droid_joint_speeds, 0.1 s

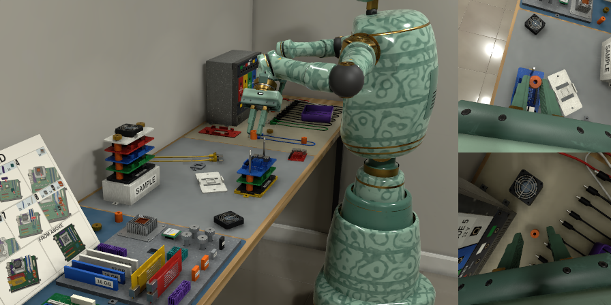R joints 71 49 -70 111 92 -121 -39, 513 -284 90, 28 -26 -93, -69 -72 -1, 41. L joints 107 102 -101 134 108 -137 -9, 301 541 183, 0 58 -82, 100 0 0, 18. Torso joints 291. Base. Camera -250 2050 698, 36 -87 -34, -92 -39 1

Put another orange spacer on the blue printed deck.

[0.00, 0.00, 0.00, -0.01, 0.00, 0.01, -0.01, 0.63, 0.02, 0.06, -0.06, -0.06, -0.17, 0.14, -0.20, 0.87, 0.000, 0.000, 0.000, 0.00]
